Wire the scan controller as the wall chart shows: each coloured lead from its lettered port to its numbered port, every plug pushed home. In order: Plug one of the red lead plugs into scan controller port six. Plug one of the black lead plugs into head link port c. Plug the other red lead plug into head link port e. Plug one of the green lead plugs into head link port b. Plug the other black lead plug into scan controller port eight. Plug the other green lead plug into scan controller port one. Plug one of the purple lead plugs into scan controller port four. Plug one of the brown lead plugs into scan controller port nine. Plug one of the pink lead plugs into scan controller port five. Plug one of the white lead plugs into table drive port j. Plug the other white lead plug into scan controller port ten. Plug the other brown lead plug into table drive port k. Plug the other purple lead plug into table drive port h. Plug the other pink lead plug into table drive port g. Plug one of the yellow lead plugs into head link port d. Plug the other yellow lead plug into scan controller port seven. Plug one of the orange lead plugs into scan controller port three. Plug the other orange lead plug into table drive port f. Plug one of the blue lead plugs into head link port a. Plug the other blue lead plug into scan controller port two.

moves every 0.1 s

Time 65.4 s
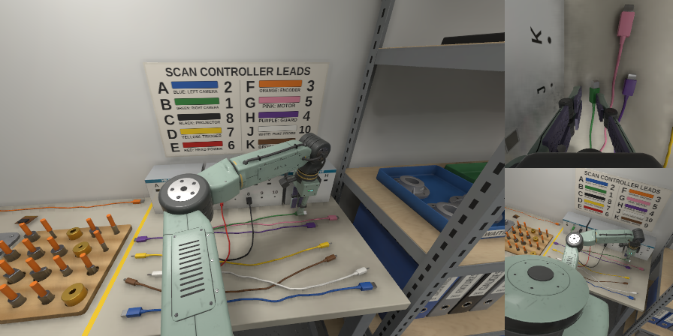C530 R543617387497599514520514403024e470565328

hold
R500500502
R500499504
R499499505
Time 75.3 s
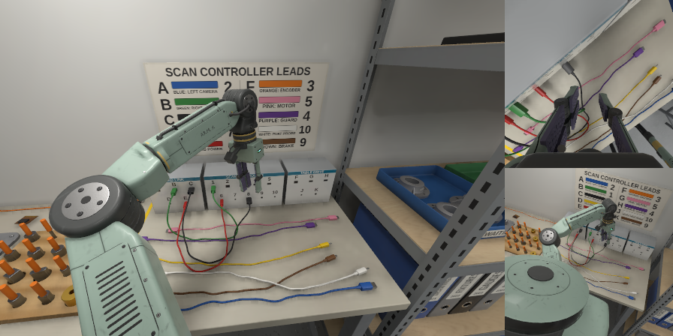C530 R504587377511599496581489442034e446554310

R552502493503533503500e529500522
R551502493504532503500e529500520
R551502493504532502500e530500519
R552504493504533502500e530501517
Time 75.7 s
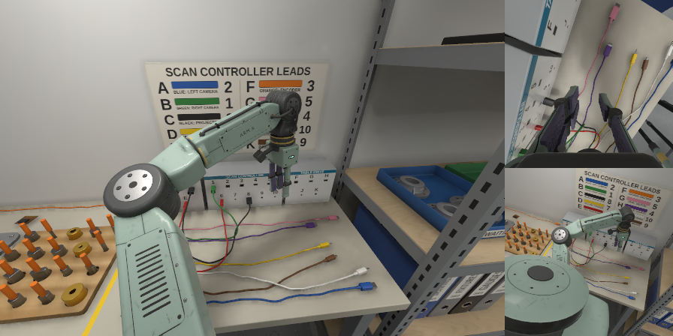C530 R527588374505600498544496410034e459554319

R548510494504530501500e528505516
R544526495503520500500e522513515
R535541496502508500500e515519513
R520543498e506520509
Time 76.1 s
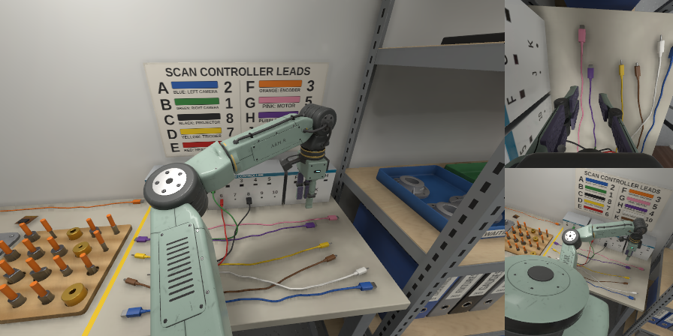C530 R543596372503600500515500401034e468559326

R508536499500500499500e497518504
R501521500
R499509500
hold
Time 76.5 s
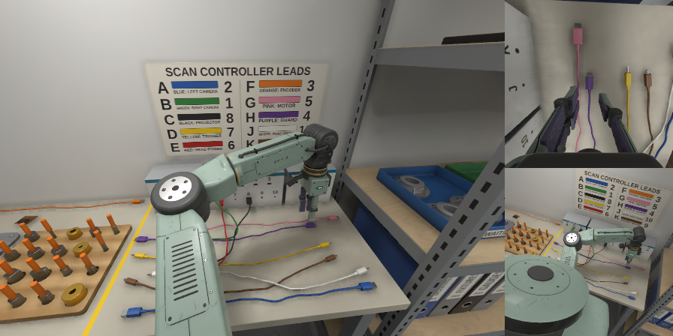C530 R547609372503600501515500401034e468564327

R500500500
hold
hold
R500508500500500500490
R500515499
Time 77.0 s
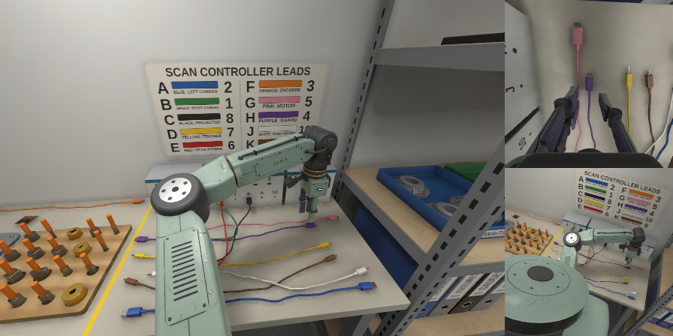C530 R547611372503600501515500401032e468564327

R500520499
R500520500
R500519500
R500515500e498505500
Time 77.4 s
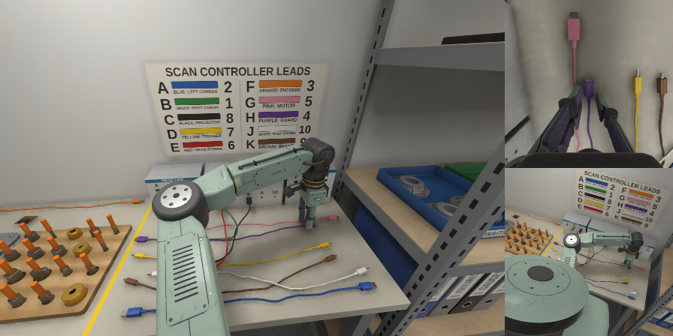C530 R547618371503600501515500401024e467569328

hold
R500502500
hold
R500500500500500500476
hold
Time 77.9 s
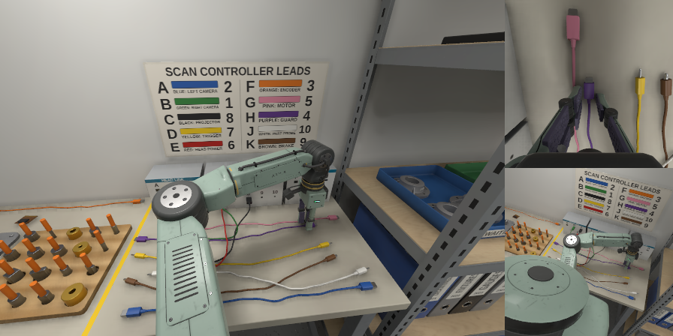C530 R547620371503600501515500401024e467569328

hold
hold
hold
hold
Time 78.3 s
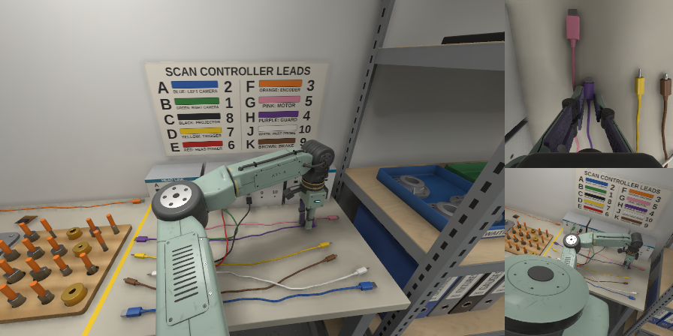C530 R547620371503600501515500401016e467569328

hold
hold
hold
hold
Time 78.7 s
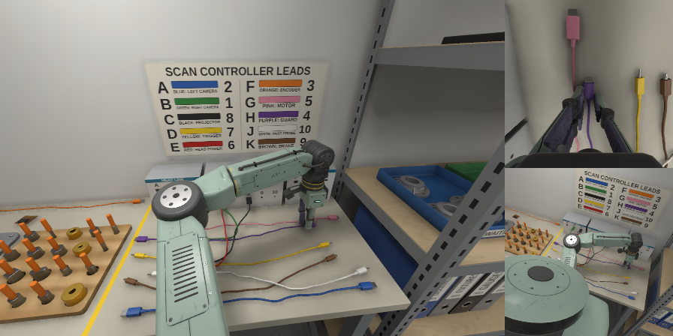C530 R547620371503600501515500401016e467569328

R500492500
R500483500500499500500
R498475500500491500500
R495471501500481500500e499481495
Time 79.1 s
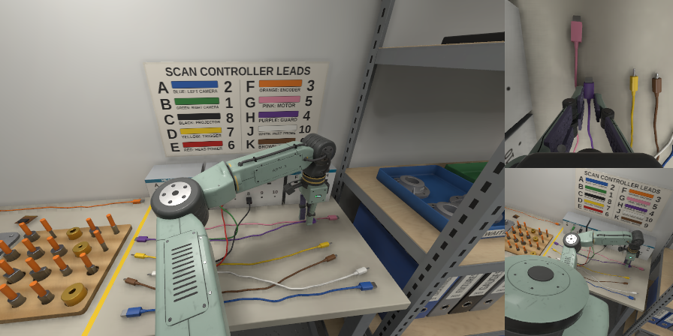C530 R547614371503600501520500402016e467566327

R486474502500474500500e494481493
R477479504500470500500e487484490
R472485504500468500500e482488488
R470487505499467500500e482489487
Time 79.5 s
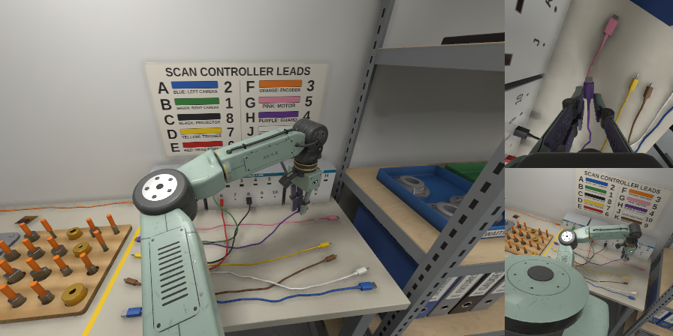C530 R538605373503600503559500420016e462559323

R470488505499467500500e483489487
R470489506500467500500e484487486
R470489505500468500500
R470488505500468500500
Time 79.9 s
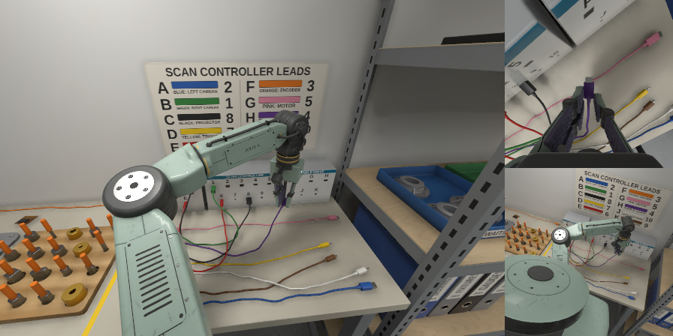C530 R526600375502600503590500457016e455554317

R469488505500467500500
R470489505500468501500e490488487
R471490507500472501500e492488488
R475493510500479500500e495493493
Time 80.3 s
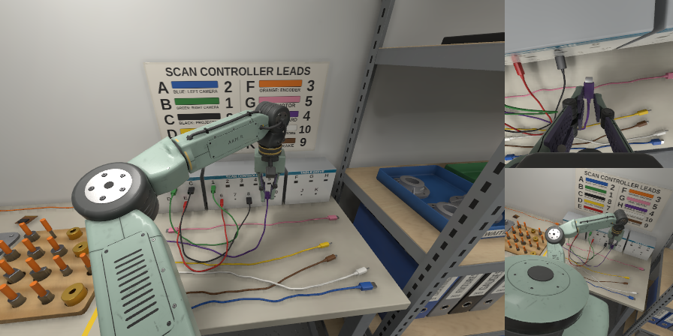C530 R513595377500600504600500501016e450550312

R480499515500488500500e499499499
R486503519e503503504
R492504515
hold
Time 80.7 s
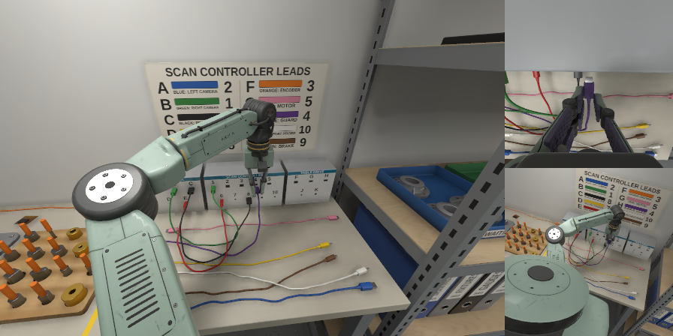C530 R506595383500600503599500512016e451551312

R500501502
hold
hold
hold
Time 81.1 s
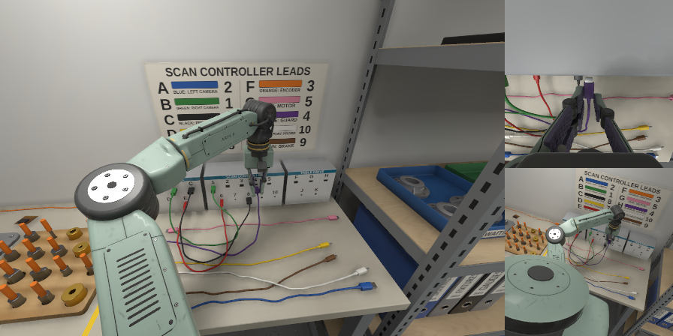C530 R506595384499600504599500512016e451551313

hold
R500499502
R500499505
R500499508
R499500509
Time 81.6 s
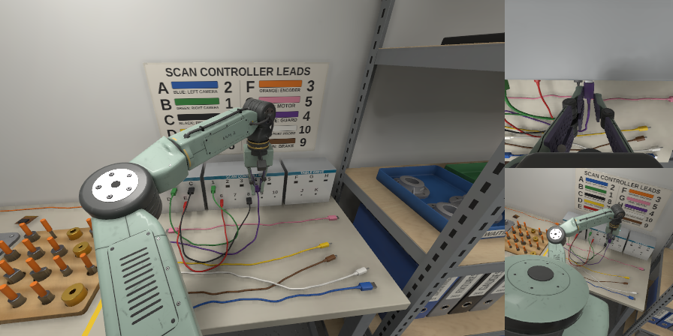C530 R506595386499600504599500512016e452551314

R499500508
R499500508
R499501509
R499501510
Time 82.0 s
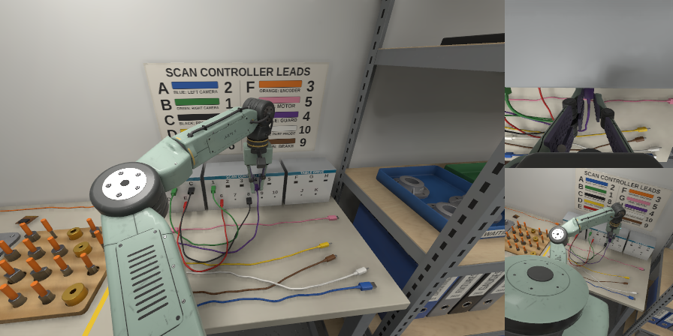C530 R506595388499600502599500512016e454552316

R499501510
R500501506
R500501502
R500501498
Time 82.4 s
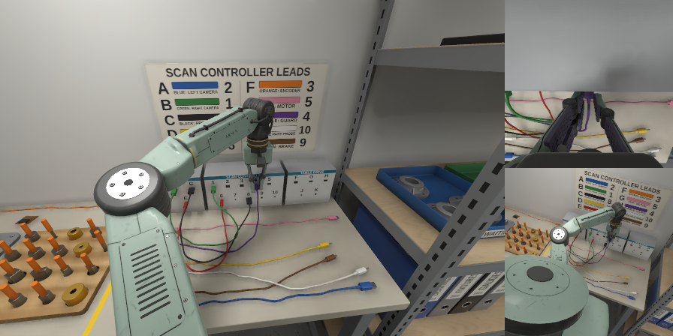C530 R506595389499600502599501512016e454552316

hold
hold
R501500499499500500511
hold
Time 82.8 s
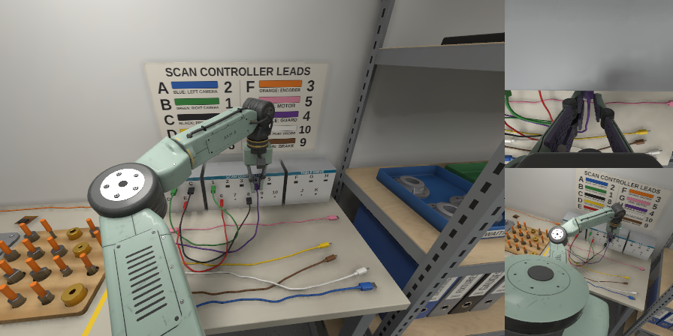C530 R506595389499600504599500512016e453552315

hold
R500500499
R499499499
R500493497
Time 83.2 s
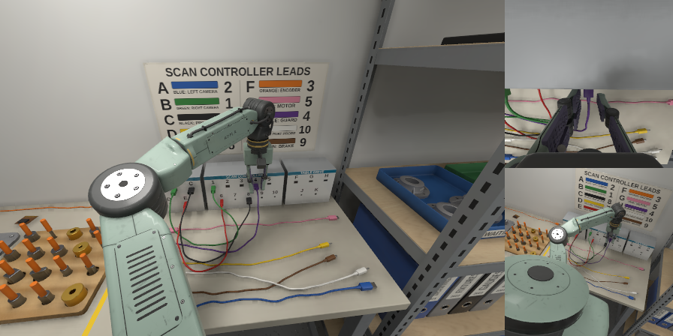C530 R506595388499600503599500512027e453552315

R502485494e501490495
R509479485500504500500e500486493
R518478475500510499503e499487493
R527486468500520500500e498493495
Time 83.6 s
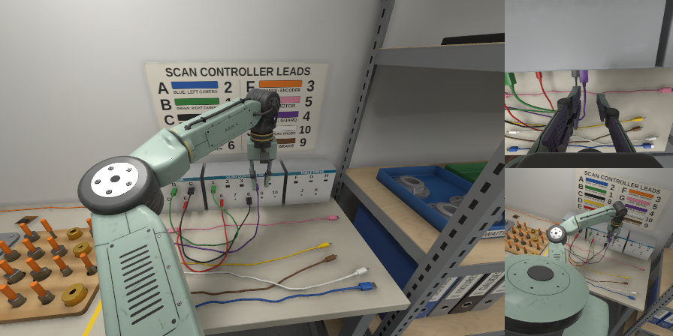C530 R510587382500600504600500505027e453547312

R533497466500528500500e499500499
R536502465499532500500e500504502
R536503464499533500500e503505505
R535502465499532500500e505506507
